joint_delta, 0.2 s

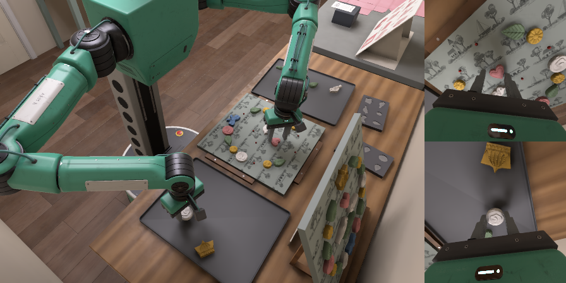R joints 86 72 -97 114 -96 80 -126, 501 -394 36, 0 0 -100, -21 -98 0, 39. L joints 94 17 -106 90 94 -75 27, 589 8 41, 0 0 -100, -71 -70 0, 44. Torso joints 613. Base. Camera 778 -651 810, -37 52 -77, 82 58 0

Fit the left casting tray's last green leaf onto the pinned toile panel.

R511479512530506523495490 L512535504527505491560494 B500500500
